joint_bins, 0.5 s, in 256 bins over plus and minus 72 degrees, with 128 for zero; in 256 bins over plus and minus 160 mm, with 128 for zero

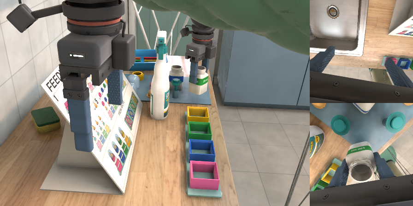R joints 68 45 -93 128 -115 85 -66, 534 -108 1008, 0 0 -100, -48 -87 0, 51. L joints 68 81 -67 115 87 -92 34, 633 526 1208, 0 0 -100, 0 -100 0, 110. Torso joints 886. Base. Camera 492 874 1430, 17 -86 -48, -98 -20 2

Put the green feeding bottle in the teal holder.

134 106 126 123 133 132 111 100 128 128 128 128 128 128 128 255 127 128 128 128
